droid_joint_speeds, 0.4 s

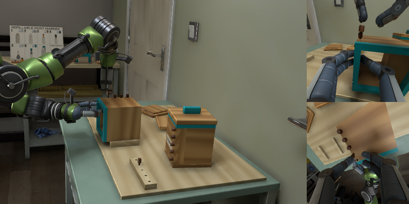R joints -23 26 92 32 -80 141, 604 75 1002, 6 14 -99, -38 -91 -16, 19, tips 0 -19 145, 12 17 147, -12 18 147. L joints -14 -11 88 119 -24 -32, 589 96 912, 100 8 0, 8 -100 -1, 5, tips 0 11 143, 12 -11 145, -12 -11 145. Torso joints 661. Base. Camera 312 -1055 1296, 37 89 -28, 93 -37 6

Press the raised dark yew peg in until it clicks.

[0.00, -0.04, -0.03, 0.01, 0.07, -0.04, 0.84, 0.000, 0.000, 0.000, 0.000, 0.000, 0.000, 0.000, 0.000, 0.000, 0.00, 0.00, 0.00, 0.00, 0.00, 0.00, 1.00, 0.000, 0.000, 0.000, 0.000, 0.000, 0.000, 0.000, 0.000, 0.000, 0.000, 0.000, 0.000, 0.000]
